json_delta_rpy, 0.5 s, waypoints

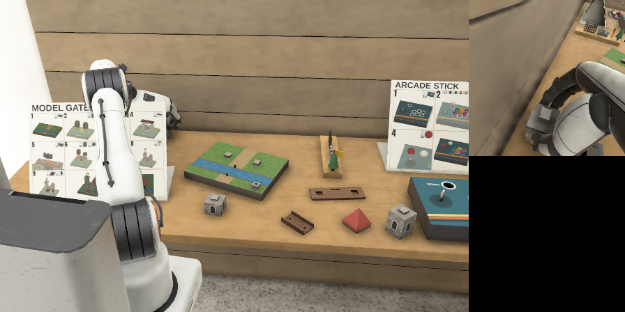R 820 224 58, 42 6 -91, 14 -99 0, 45, tips 22 33 176, 33 99 178, 9 99 177, -14 57 86, -30 56 77. Base. Camera -521 -351 794, 83 18 -53, 21 -98 -1

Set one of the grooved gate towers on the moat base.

{"arm": {"position": {"x": -0.8, "y": -2.0, "z": 41.9}, "rotation": {"roll": -0.1, "pitch": 0.8, "yaw": 1.5}, "grip": 0.22, "thumb": {"thumb_x": 1.0, "thumb_y": 17.0, "thumb_z": -3.9}, "index": {"index_x": -1.0, "index_y": -7.5, "index_z": -1.8}, "middle": {"middle_x": -0.3, "middle_y": -8.4, "middle_z": -2.4}, "ring": {"ring_x": -0.5, "ring_y": 2.1, "ring_z": -5.3}, "little": {"little_x": -0.6, "little_y": 1.8, "little_z": -4.7}}, "base": {"forward": 0.0, "left": -0.2, "turn_left": 0.0}}
